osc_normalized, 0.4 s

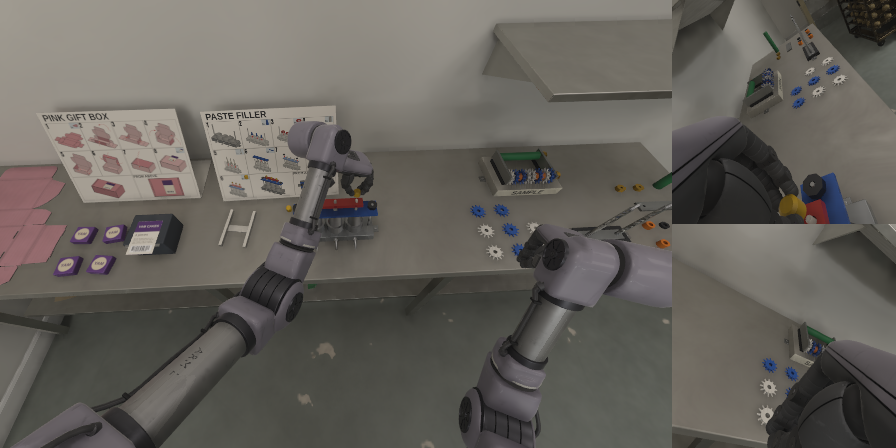R 562 -291 262, 0 0 -100, 100 0 0, 0, tips 14 39 124, 21 49 125, 5 49 125, -11 41 60, -27 38 55. L 671 104 211, 2 -4 -100, -59 81 -4, 12, tips 15 -33 124, 22 -61 125, 5 -58 125, -12 -42 56, -28 -40 51. Base. Head 18 59. Camera 225 21 775, 50 16 -85, 31 -95 0

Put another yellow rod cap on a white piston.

[0.000, 0.000, 0.000, 0.000, 0.000, 0.000, 1.00, 0.000, 0.000, 0.000, 0.000, 0.000, 0.000, 0.000, 0.000, 0.000, 0.000, 0.000, 0.000, 0.000, 0.000, 0.000, -0.006, -0.002, -0.027, 0.000, 0.000, 0.000, 1.00, 0.008, 0.003, 0.008, 0.000, 0.007, -0.001, 0.000, 0.000, 0.000, -0.001, -0.006, 0.001, -0.001, -0.006, 0.000, 0.000, 0.000, 0.000, 0.000, 0.000]
